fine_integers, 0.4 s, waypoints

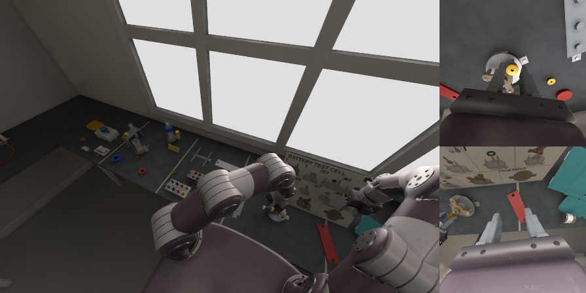R 460 -374 225, -1 0 -100, 10 -100 0, 50. L 398 -96 84, -1 1 -100, 57 82 0, 32. Base. Camera 14 31 913, 60 28 -75, 42 -91 0
46029,-37393,22531,-31349,-1530,225,5022,39810,-9574,8383,-9440,-29885,-53,3236,0,0,0

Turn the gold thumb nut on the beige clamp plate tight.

46024,-37410,22527,-31350,-1530,224,5022,39831,-9563,7608,-7042,-30554,-13,3236,-5,3,0
